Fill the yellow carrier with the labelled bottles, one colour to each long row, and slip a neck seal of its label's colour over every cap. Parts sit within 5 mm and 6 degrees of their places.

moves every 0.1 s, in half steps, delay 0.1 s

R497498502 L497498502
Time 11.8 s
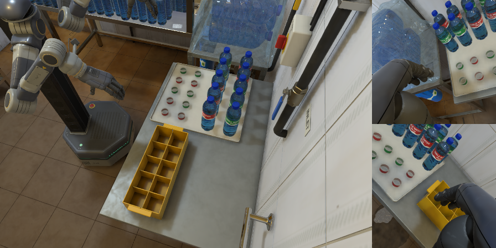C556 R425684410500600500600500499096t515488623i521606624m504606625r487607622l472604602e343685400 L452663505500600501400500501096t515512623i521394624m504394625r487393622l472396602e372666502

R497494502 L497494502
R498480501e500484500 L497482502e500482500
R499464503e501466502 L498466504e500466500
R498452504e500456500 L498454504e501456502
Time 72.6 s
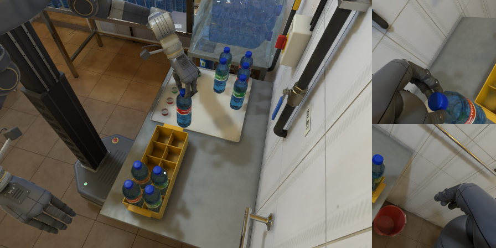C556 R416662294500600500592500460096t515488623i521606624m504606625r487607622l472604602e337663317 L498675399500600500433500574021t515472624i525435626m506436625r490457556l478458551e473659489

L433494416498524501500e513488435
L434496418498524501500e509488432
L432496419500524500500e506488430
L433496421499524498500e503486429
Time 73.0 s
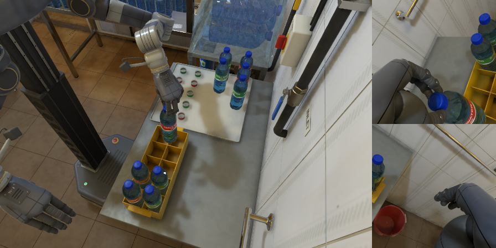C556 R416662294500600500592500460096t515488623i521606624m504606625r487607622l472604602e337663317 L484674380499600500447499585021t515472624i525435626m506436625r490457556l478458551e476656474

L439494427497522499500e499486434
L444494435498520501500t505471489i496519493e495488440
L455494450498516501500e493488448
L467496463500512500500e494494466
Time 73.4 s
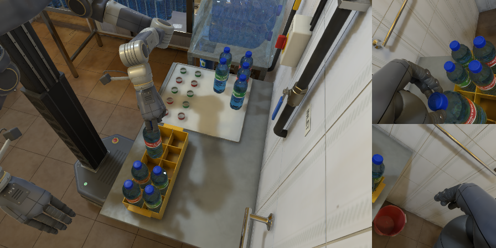C556 R416662294500600500592500460096t515488623i521606624m504606625r487607622l472604602e337663317 L470674363500600500463500593021t515472624i524435626m506436625r490457556l478458551e476653459

L481496479499508498500e496494477
L489494493t503470488
L495494499498502501500
hold
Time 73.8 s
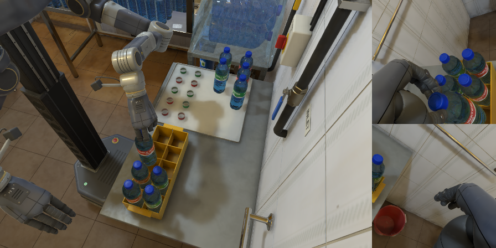C556 R416662294500600500592500460096t515488623i521606624m504606625r487607622l472604602e337663317 L466674357500600500469500595021t516472624i523435626m506437625r490457556l478458551e475652453

Lt503469488
hold
hold
Lt502470488
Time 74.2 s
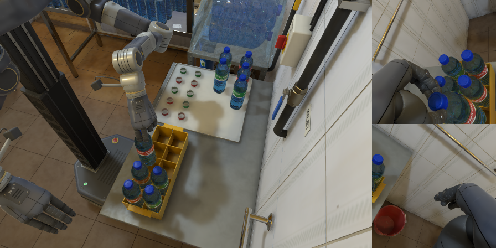C556 R416662294500600500592500460096t515488623i521606624m504606625r487607622l472604602e337663317 L465674356500600500469500595021t516472624i523435626m506437625r490457556l478458551e475652453

L499496505
L500496507
hold
hold
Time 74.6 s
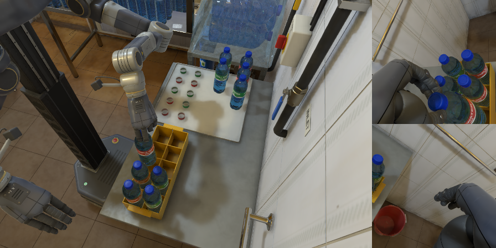C556 R416662294500600500592500460096t515488623i521606624m504606625r487607622l472604602e337663317 L466674357500600500469500595021t515472624i523435626m506436625r490457556l478458551e475652453

hold
hold
hold
hold
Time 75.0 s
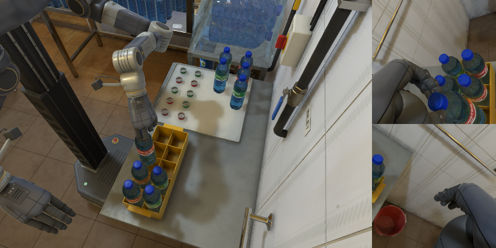C556 R416662294500600500592500460096t515488623i521606624m504606625r487607622l472604602e337663317 L466674357500600500469500595021t515472624i523435626m506436625r490457556l478458551e475652453

hold
hold
hold
hold
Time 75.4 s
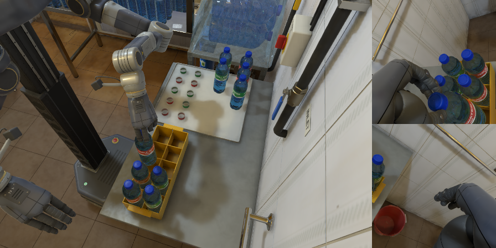C556 R416662294500600500592500460096t515488623i521606624m504606625r487607622l472604602e337663317 L466674357500600500469500595021t515472624i523435626m506436625r490457556l478458551e475652453

hold
hold
L498498504
L498504504
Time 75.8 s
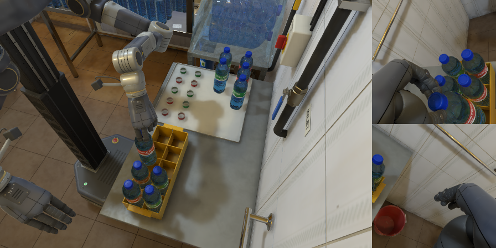C556 R416662294500600500592500460096t515488623i521606624m504606625r487607622l472604602e337663317 L466674357500600500469500595021t515472624i523435626m506436625r490457556l478458551e475652453

L498514504
L497526502
L497538502
L499548503
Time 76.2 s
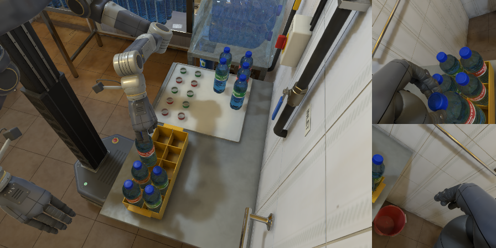C556 R416662294500600500592500460096t515488623i521606624m504606625r487607622l472604602e337663317 L465679357499600500469500595021t515472624i523435626m506436625r490457556l478458551e474655454

L499558503e491526512
L498558504
L498550504
L498538504
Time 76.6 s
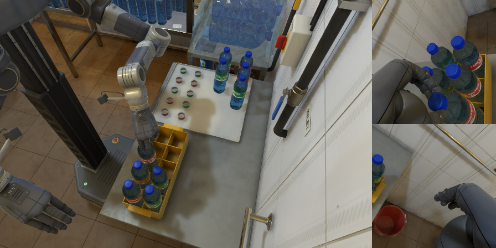C556 R416662294500600500592500460096t515488623i521606624m504606625r487607622l472604602e337663317 L465691357500600500469500595021t515472624i523435626m506436625r490457556l478458551e472661457

L499522503
L499514503t501477492i499515495m500509496
L499506503t500492498i500505499m500503499
L498502504t500501500i500499500m500499500
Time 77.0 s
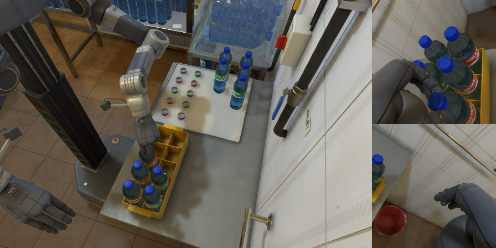C556 R416662294500600500592500460096t515488623i521606624m504606625r487607622l472604602e337663317 L465699357500600500469500595021t515472624i524435626m506436625r490457556l478458551e470665458

Lt501502500i499497500m500498500
Lt501502500i499496500m500497500
Lt501503500i499496500m500496500
Lt500509500i500491500m500490500r500501504l500502504
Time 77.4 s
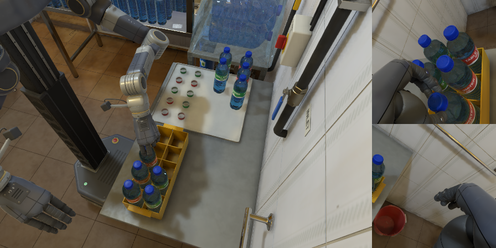C556 R416662294500600500592500460096t515488623i521606624m504606625r487607622l472604602e337663317 L465699357500600500469500595027t515475624i523432626m506434625r490457556l478458551e469665458

Lt500509500m500492500r500501503l500501503
L499498503t500506500i501496499r500502506l501502506
Lt500501500r500501504l501500503
Lt500499500l500500503
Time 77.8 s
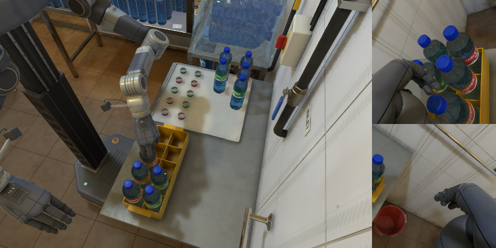C556 R416662294500600500592500460096t515488623i521606624m504606625r487607622l472604602e337663317 L465699357500600500469500595044t515484624i523424626m506425625r490459560l478460555e470665458

L499496503r500500502l500500502
L499486503t500499500r500500502
L498474504r500500502
L501466506500498500500r500500502l501500501
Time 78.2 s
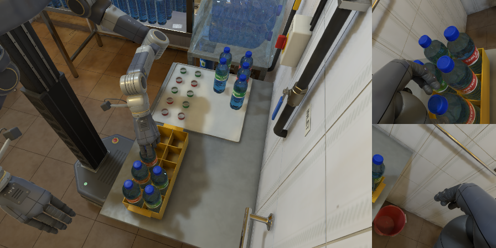C556 R416662294500600500592500460096t515488623i521606624m504606625r487607622l472604602e337663317 L465698357500600500469500595043t515483624i524424625m506425625r490459564l478460558e470665458

L509464511e512480500
L524472525500494500500e513484518
L543480542499488498500
L561486557500482500500
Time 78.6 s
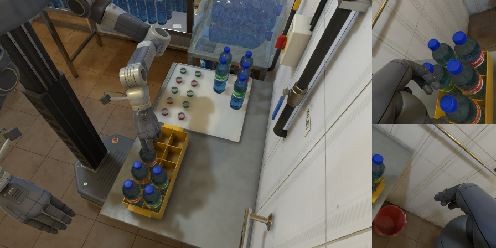C556 R416662294500600500592500460096t515488623i521606624m504606625r487607622l472604602e337663317 L468691359500600500467500594043t515483624i524424625m506425625r490459565l479460559e472661459

L572492569500480500500
L576496572500480500500e502506559
L578498571500478500500e501502557
L578498571500478500500e499502554
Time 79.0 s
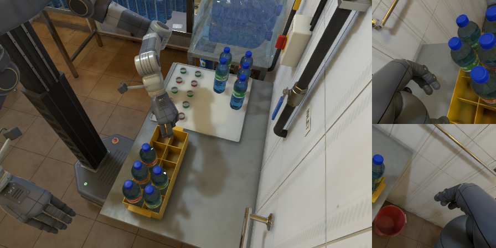C556 R416662294500600500592500460096t515488623i521606624m504606625r487607622l472604602e337663317 L483689373500600500454500589043t515483624i524424625m506425625r490459565l479460559e473663471

L578500571502480499500e496502549
L577500573502480499500e494500545
L577498573500478500500e495500542
L579498572500478500500e494498538
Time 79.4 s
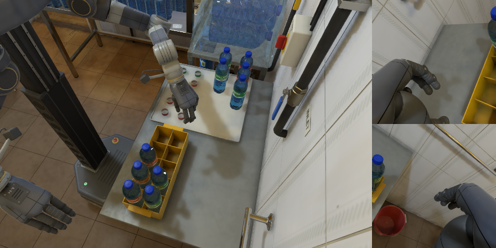C556 R416662294500600500592500460096t515488623i521606624m504606625r487607622l472604602e337663317 L501689388500600500440500580043t515483624i524424625m506425625r490459565l479460559e472663483

L578498571500478500500e496496533
L578498571500478500500e496494530
L576500572500480500500e497494527
L576498572501480497500e499492522
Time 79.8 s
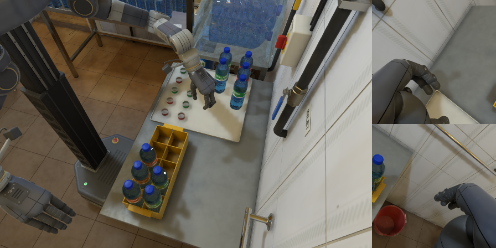C556 R416662294500600500592500460096t515488623i521606624m504606625r487607622l472604602e337663317 L518689404499600500427500568043t515483624i524424625m506425625r490459565l479460559e470663491

L578498571501478497500e500490516
L579498572500478500500e503486512
L578498571500478500500e504484511
L578498571499478498500e507482508
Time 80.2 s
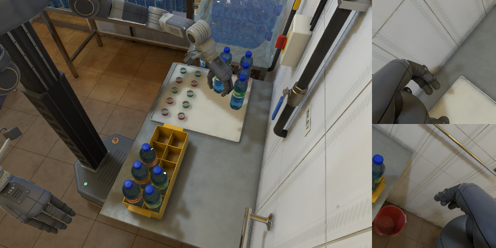C556 R416661294500600500592500460096t515488623i521606624m504606625r487607622l472604602e337663317 L536689419499600500417500556043t515483624i524424625m506425625r490459565l479460559e470661495

L575500570500480500500
L571498567502480499500
L566500561501482497500
L555500551499484498500
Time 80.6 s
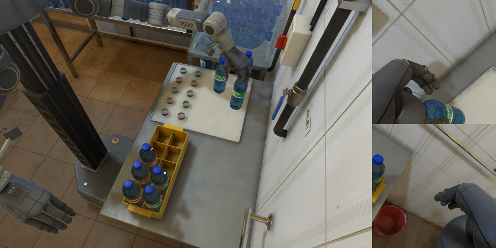C556 R416662294500600500592500460096t515488623i521606624m504606625r487607622l472604602e337663317 L553689435499600500409499542043t515483624i524424625m506425625r490459565l479460559e472656496

L542506540500488500500
L528508528501492497500
L514512517501494497500
L505508509
